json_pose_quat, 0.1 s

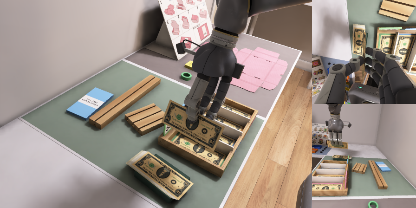R 460 -4 182, 5 31 -95, -13 -94 -32, 0, tips 0 -10 174, 30 11 178, 0 12 178, -30 11 179. Camera 330 522 602, 33 -73 -60, -87 -48 10
{"arm": {"position": [0.460, -0.004, 0.182], "rotation": [0.160, -0.985, 0.066, -0.012], "gripper": 0.000, "thumb": [0.000, -0.010, 0.174], "index": [0.030, 0.011, 0.178], "middle": [0.000, 0.012, 0.178], "ring": [-0.030, 0.011, 0.179]}}

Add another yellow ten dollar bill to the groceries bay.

{"arm": {"position": [0.448, -0.049, 0.163], "rotation": [0.162, -0.986, 0.049, -0.006], "thumb": [0.000, -0.009, 0.174], "index": [0.030, 0.011, 0.179], "middle": [0.000, 0.006, 0.176]}}
